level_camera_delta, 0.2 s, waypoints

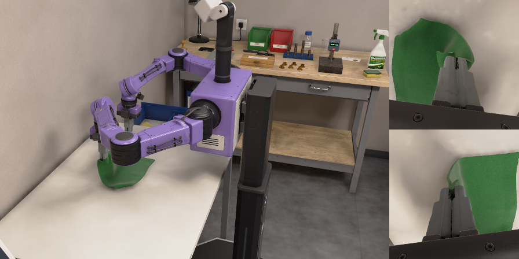R -283 869 1673, -7 100 3, 95 7 -30, 5. L -351 870 1449, -7 100 2, -95 -8 30, 3. Base. Camera 1159, 1 46 89, 100 -2 0

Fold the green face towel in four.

R462531512501500506502 L462531512501500506497 B500500500
